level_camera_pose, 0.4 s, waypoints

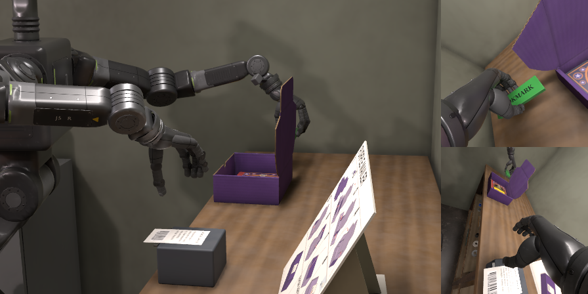R -98 380 1363, 13 98 16, 61 -21 76, 70, tips 15 5 124, 21 89 125, 4 89 125, -12 90 122, -28 92 108. L 205 432 2067, 0 100 0, -96 0 27, 34, tips 16 -18 125, 21 -68 125, 4 -67 125, -13 -66 122, -28 -63 109. Base. Camera 1398, 0 22 97, 100 2 0
R476595591513598516561479576070t500500500i500500500m500500500r500500500l500500500 L551608767500600500404500527034t500500500i500500500m500500500r500500500l500500500 B500500500

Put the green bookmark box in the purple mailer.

Rm500499500 L551605767500600500404500527020t499481496i500509498m500506498r500503499
